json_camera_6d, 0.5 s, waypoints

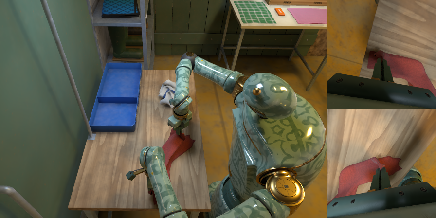R 75 110 1149, -1 69 73, 77 -46 44, 3. L -42 312 962, -2 69 72, -10 -72 68, 4. Base. Camera 1796, 1 -69 -72
{"right": {"position": [0.075, 0.110, 1.149], "rotation": [-0.634, -0.567, 0.526, 0.774, -0.457, 0.439], "gripper": 0.003}, "left": {"position": [-0.042, 0.312, 0.962], "rotation": [-0.995, 0.059, -0.085, -0.101, -0.722, 0.684], "gripper": 0.004}, "base": [0.000, 0.000, 0.000]}

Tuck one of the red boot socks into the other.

{"right": {"position": [0.102, 0.155, 1.188], "rotation": [-0.634, -0.561, 0.533, 0.773, -0.456, 0.441], "gripper": 0.000}, "left": {"position": [-0.012, 0.358, 1.002], "rotation": [-0.994, 0.076, -0.076, -0.108, -0.721, 0.684], "gripper": 0.006}, "base": [0.000, 0.000, 0.000]}
